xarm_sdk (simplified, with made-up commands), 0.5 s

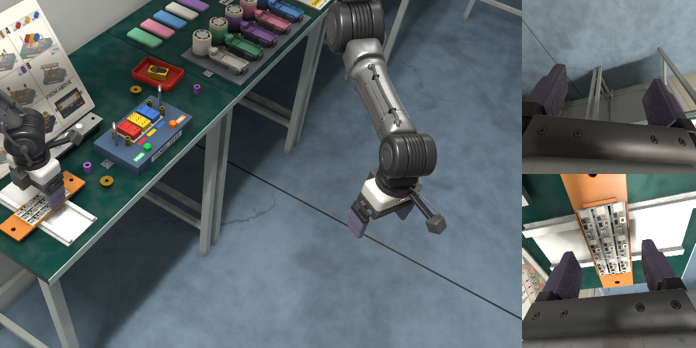R 81 -426 62, 0 1 -100, 86 51 0, 74. L 513 105 212, 0 0 -100, 0 -100 0, 94. Base. Camera 906 -474 1022, -53 39 -75, 48 87 12
right.set_servo_cartesian([80.7, -426.3, 61.6, 180.0, -0.5, 120.5])
right.set_gripper_position(666)
left.set_servo_cartesian([512.6, 104.6, 212.1, -180.0, 0.0, 0.0])
left.set_gripper_position(850)
base.move(0.0, 0.0, 0.0)

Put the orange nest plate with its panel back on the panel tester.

right.set_servo_cartesian([81.7, -430.4, 57.3, 180.1, -0.3, 120.5])
left.set_servo_cartesian([512.3, 104.8, 212.0, -180.0, 0.0, 0.0])
